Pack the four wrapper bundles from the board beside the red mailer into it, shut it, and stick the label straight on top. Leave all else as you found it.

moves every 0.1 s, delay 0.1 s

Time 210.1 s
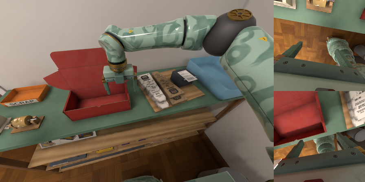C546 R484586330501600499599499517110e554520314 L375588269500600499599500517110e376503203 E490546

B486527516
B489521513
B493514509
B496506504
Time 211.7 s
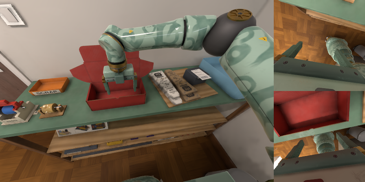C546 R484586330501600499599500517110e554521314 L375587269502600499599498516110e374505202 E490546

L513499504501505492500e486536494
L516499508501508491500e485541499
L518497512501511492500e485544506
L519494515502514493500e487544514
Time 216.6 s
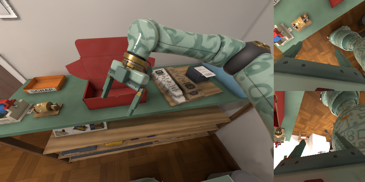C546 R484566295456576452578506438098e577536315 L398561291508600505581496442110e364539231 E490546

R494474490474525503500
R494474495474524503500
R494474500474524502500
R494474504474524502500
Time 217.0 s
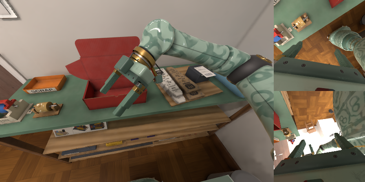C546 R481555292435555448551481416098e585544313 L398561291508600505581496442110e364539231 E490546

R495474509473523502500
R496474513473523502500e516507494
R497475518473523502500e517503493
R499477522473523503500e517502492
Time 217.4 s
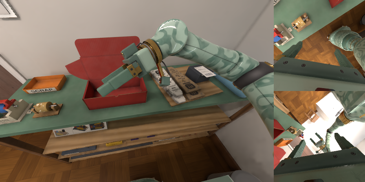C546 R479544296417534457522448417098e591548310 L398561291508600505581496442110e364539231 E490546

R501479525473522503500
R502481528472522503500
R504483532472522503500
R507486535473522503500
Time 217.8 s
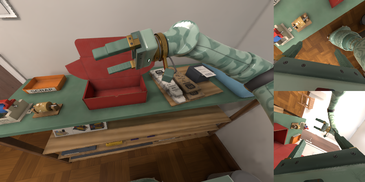C546 R479536308404517477500419441098e598548307 L398561291508600505581496442110e364539231 E490546

R510488537473522503500
R512491538472522503500
R514495540472522504500
R516498541473522504500
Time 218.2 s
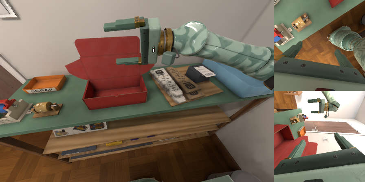C546 R483531324400508504491402480098e605542303 L398561291508600505581496442110e364539231 E490546

R518501540473521504500
R521503539473521504500
R525506539474522504500
R529509541474523503500
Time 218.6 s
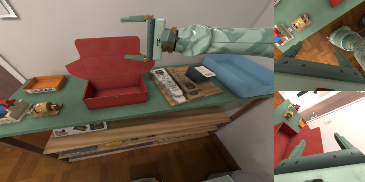C546 R491532341405509531498402521098e609523297 L398561291508600505581496442110e364539231 E490546

R531514540473524503500
R532518538473524504500
R534521534473524503500
R535523531473523503500e488477491
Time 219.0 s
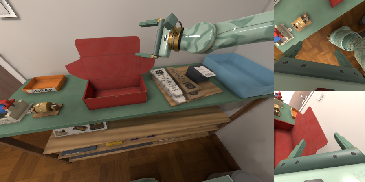C546 R505539357419520556517418555098e606504289 L398561291508600505581496442110e364539231 E490546

R532522524476521502500e494488495
R528522518480518502500e498497499
R525521513482516501500e499499500
R525522511481516501500e501502501
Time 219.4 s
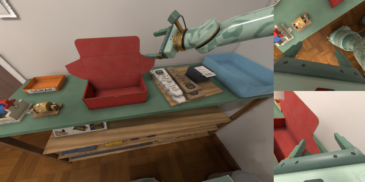C546 R518548367436538567539440570098e604499287 L398561291508600505581496442110e364539231 E490546

R526522509480517501500e501502501
R529525507479518501500e500502502
R534529505477521500500e500502502
R536532501474523500500e501506504
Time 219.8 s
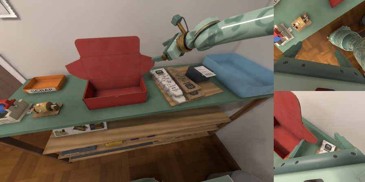C546 R530558371453557567558462572098e605500287 L398561291508600505581496442110e364539231 E490546

R536532496472523499500e504512506
R536531491472522497500e504515508
R535528486472521496500e503516509
R533525482471521495500e500516511
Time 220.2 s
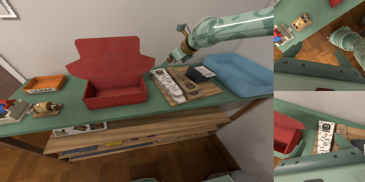C546 R546572369476583551579487559098e606504290 L398561291508600505581496442110e364539231 E490546

R530520480471519493500e496514512
R526515479472516493500e493514514
R521509481476513493500e492512513
R513506490481509493500e487512516
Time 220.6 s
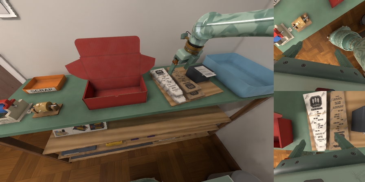C546 R558579360493598517592499540098e606511294 L398561291508600505581496442110e364539231 E490546

R499508510487506495500e476519526
R487512530492503497500e465524532
R480515540
R479514541
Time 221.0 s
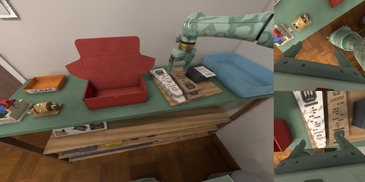C546 R557584367500600500594500534098e597518304 L398561291508600505581496442110e364539231 E490546

R483509533
R489506523e472518513
R494503511
R498501504501501500500
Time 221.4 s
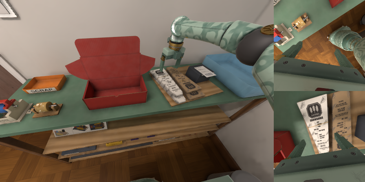C546 R551588379500600499594500534098e580527313 L398561291508600505581496442110e364539231 E490546

hold
hold
R500511500
R501522500
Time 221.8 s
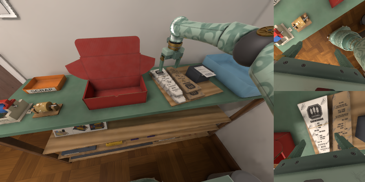C546 R550588380500600500594500533098e579528313 L398561291508600505581496442110e364539231 E490546

R501532501
R500535501
R500531500
R500524500
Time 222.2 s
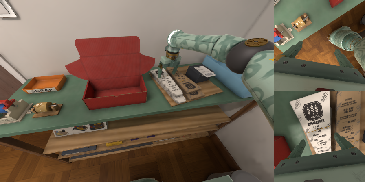C546 R551600380500600500594500533098e579534314 L398561291508600505581496442110e364539231 E490546

R500518500
R500514500
R500507500
hold
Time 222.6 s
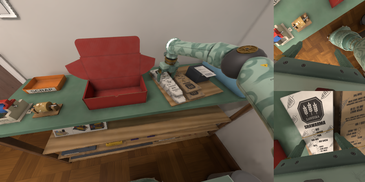C546 R551609380500600500594500533098e578539315 L398561291508600505581496442110e364539231 E490546

hold
R500499499500500500460
R500499499500500500460
R500500500500500500460
R500500500500500500490
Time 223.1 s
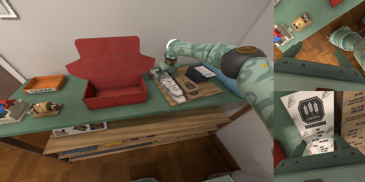C546 R551610380500600500594500533091e578540315 L398561291508600505581496442110e364539231 E490546

R500500499500500500490
R500499499500500500490
hold
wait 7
R501485498
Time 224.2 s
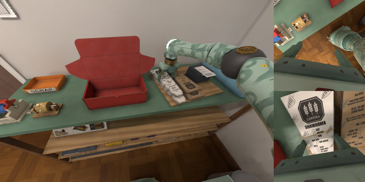C546 R550610380500600500594500533089e578540315 L398561291508600505581496442110e364539231 E490546

R503469495501499500500
R507458488500496500500e519472492
R510455479500492500500e526469489
R512462470499488500500e535474482
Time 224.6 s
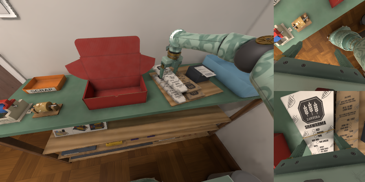C546 R552599378500600501594500535089e583533313 L398561291508600505581496442110e364539231 E490546

R512474463499484500500e538483480
R510486462499481500500e534489481
R506493465499480500500e528494483
R501497468499480499500e522499486
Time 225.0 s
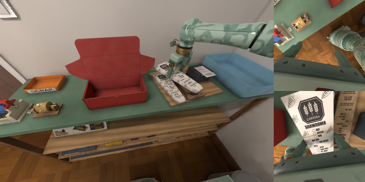C546 R556587362500600501581500558089e598524305 L398561291508600505581496442110e364539231 E490546

R497499470499481499500
R492500471499481500500
R486500473499480500500
R478501475500480500500
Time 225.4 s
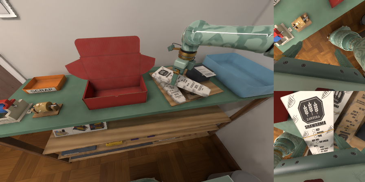C546 R554586350500600501562499579089e606524300 L398561291508600505581496442110e364539231 E490546

R469501478500481500500
R458500483499482500500
R450499487499483500500
R445498492500485500500
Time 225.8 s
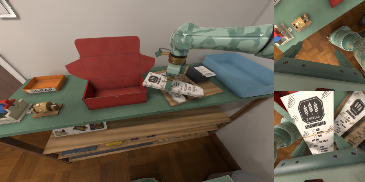C546 R542587342500600500540500591089e602524303 L398561291508600505581496442110e364539232 E490546

R444498496500488500500
R443498500500489501500
R443498502500489501500
R444498504501489501500
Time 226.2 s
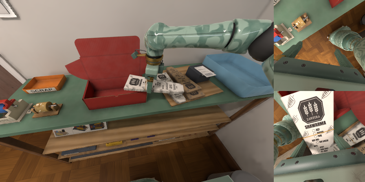C546 R515586341501600500519500598089e583523311 L398561291508600505581496442110e364539231 E490546

R444499505501488501500
R444499507501487500500
R445499508500487500500
R446499508501486501500e443508496
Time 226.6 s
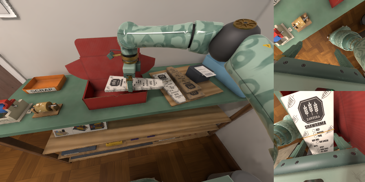C546 R491586343501600500501500600089e560525315 L398561291508600505581496442110e364539231 E490546

R450500508501486501500
R460500507501489501500
R472500505501493500500
R486500504501496500500
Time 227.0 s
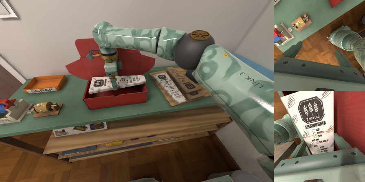C546 R473586346500600499484501599089e537529312 L398561291508600505581496442110e364539232 E490546

hold
hold
hold
hold
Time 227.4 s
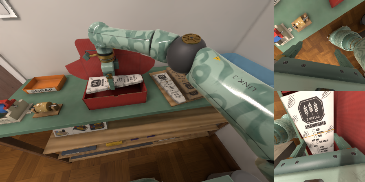C546 R470587347500600500481500598089e532531310 L398561291508600505581496442110e364539231 E490546

hold
R498510499500501500500
R496521498500502500500
R496530498
R498532500
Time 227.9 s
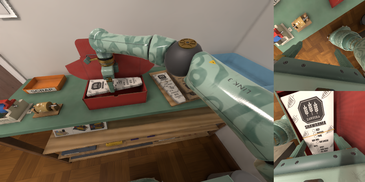C546 R468593347500600500482500598089e531533310 L398561291508600505581496442110e364539231 E490546

R500534500
R501534500
R501530500
R500523500
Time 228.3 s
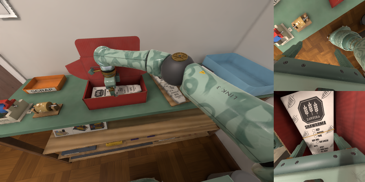C546 R468608347500600500482500598089e530542311 L398561291508600505581496442110e364539231 E490546

R500517500
R500513499501500500510e500504500
R500507499500500500509
hold
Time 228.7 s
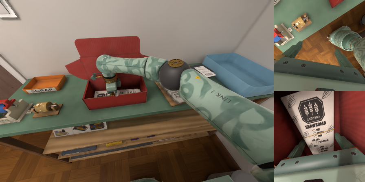C546 R468615347500600500482500598099e529546310 L398561291508600505581496442110e364539231 E490546

hold
hold
hold
R501485499
R501470499
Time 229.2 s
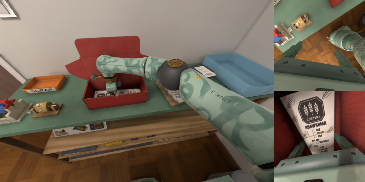C546 R468614347500600500482500598098e529546310 L398561291508600505581496442110e364539231 E490546

R501456499
R503450499500501500500
R515452498500505500500e520467504
R529461497500510500500
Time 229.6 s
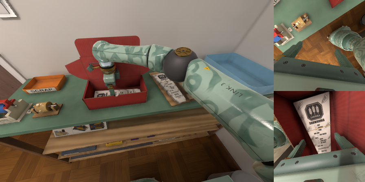C546 R469598347500600500483500599098e532537311 L398561291508600505581496442110e364539231 E490546

R543476497500515500500
R552491498499518500500
R556500500499519500500
R558502501499519500500
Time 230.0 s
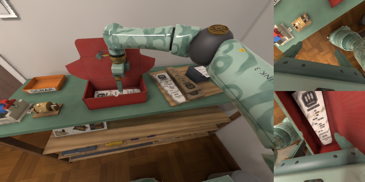C546 R485587346500600501503499600098e550527315 L398561291508600505581496442110e364539231 E490546

R557502503499519500500
R557502506499519500500e548494494
R556502510500519500500e545494491
R556501512500519500500
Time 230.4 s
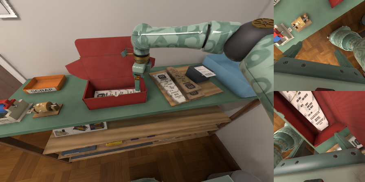C546 R509588347499600500530500595098e573524314 L398561291508600505581496442110e364539231 E490546

R555500515499519500500
R554500518499518499500
R553500520500518499500
R552499522500518500500
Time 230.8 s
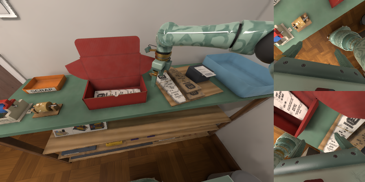C546 R532588353500600500555500583098e589524309 L398561291508600505581496442110e364539231 E490546

R551499525500518500500
R549500527500518500500
R547500528500519500500
R547500530500519499500
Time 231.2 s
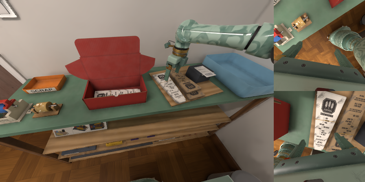C546 R554588364499600500575501566098e597526306 L398561291508600505581496442110e364539231 E490546

R545500531500518499500e492505505
R540500531501517500500e486506509
R530500526501513500500e483508510
R520500520501510499500e481507510
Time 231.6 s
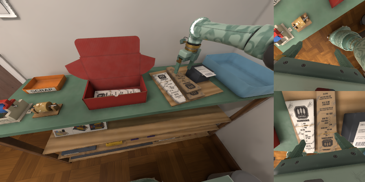C546 R573588377499600500590501543098e594528308 L398561291508600505581496442110e364539231 E490546

R510500511
hold
hold
R499500500500500500500
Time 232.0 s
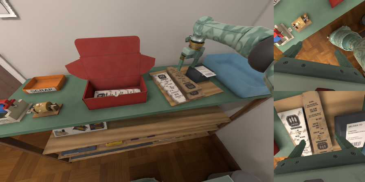C546 R579588382500600500594500535098e590530310 L398561291508600505581496442110e364539231 E490546

R499500500
hold
R500501499
R500510499
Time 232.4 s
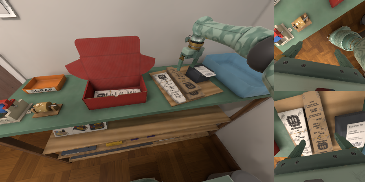C546 R578588382500600500594500535098e589531311 L398561291508600505581496442110e364539231 E490546

R500521499
R499530500
R499534500
R499530500
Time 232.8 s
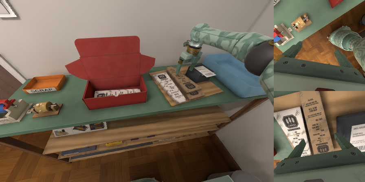C546 R578594382500600500594500535098e590534311 L398561291508600505581496442110e364539231 E490546

R500524500
R500518500
R500513499
R500507499
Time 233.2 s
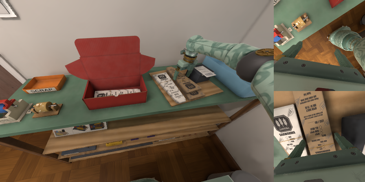C546 R578608382500600500594500535098e589540312 L398561291508600505581496442110e364539231 E490546

hold
hold
R500499500500500500460
R500499500500500500460
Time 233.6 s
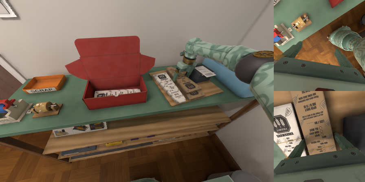C546 R578610382500600500594500535098e589541312 L398561291508600505581496442110e364539231 E490546

R500499500500500500460
R500499499500500500490
R500499499500500500490
R500499499500500500490
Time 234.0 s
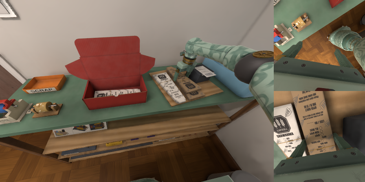C546 R578610382500600500594500535090e589541312 L398561291508600505581496442110e364539231 E490546

hold
hold
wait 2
R500486498501499500500
R500471494501497500500e512480495
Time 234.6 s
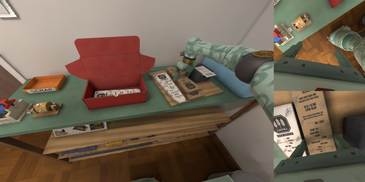C546 R578610382500600500594500535090e589541312 L398561291508600505581496442110e364539231 E490546

R498461485500493500500e519471489
R497460474499488500500e527471483
R496468464499484500500e535479477
R495479456499482500500e537486474
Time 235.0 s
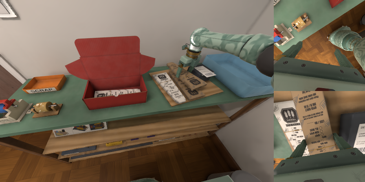C546 R577596376500600501590500544090e597531307 L398561291508600505581496442110e364539231 E490546

R489486452499481500500
R481490451499481500500
R470493458499481500500
R460495466499481500500
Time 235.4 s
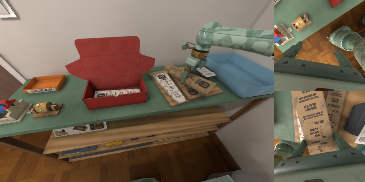C546 R572589357500600501575499567090e611527296 L398561291508600505581496442110e364539231 E490546

R453496475499481500500
R448497481499481500500
R445498485500481500500
R445498487500482500500
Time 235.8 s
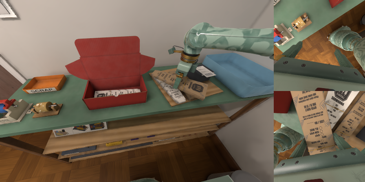C546 R553587346500600500553500585090e607524299 L398561291508600505581496442110e364539231 E490546

R445498491500483500500e465493519
R445498494500483501500e461495519
R444498497500484501500e457497518
R444499499500484500500
